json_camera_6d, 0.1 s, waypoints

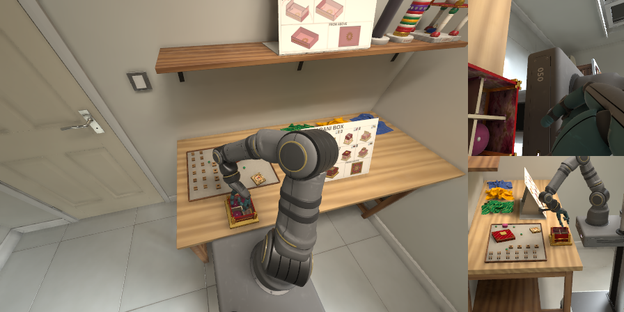R 17 196 615, -22 87 44, 85 39 -35, 26, tips 13 13 104, 13 66 105, 6 37 61. Base. Camera 715, 0 -67 -75
{"arm": {"position": [0.017, 0.196, 0.615], "rotation": [0.476, -0.297, 0.828, 0.851, 0.393, -0.349], "gripper": 0.026, "thumb": [0.013, 0.013, 0.104], "index": [0.013, 0.066, 0.105], "middle": [0.006, 0.037, 0.061]}, "base": [0.000, 0.000, 0.000]}

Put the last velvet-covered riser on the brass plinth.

{"arm": {"position": [0.017, 0.196, 0.615], "rotation": [0.476, -0.297, 0.828, 0.851, 0.392, -0.349], "gripper": 0.026, "thumb": [0.013, 0.012, 0.104], "index": [0.013, 0.066, 0.105], "middle": [0.006, 0.037, 0.061]}, "base": [0.000, 0.000, 0.000]}
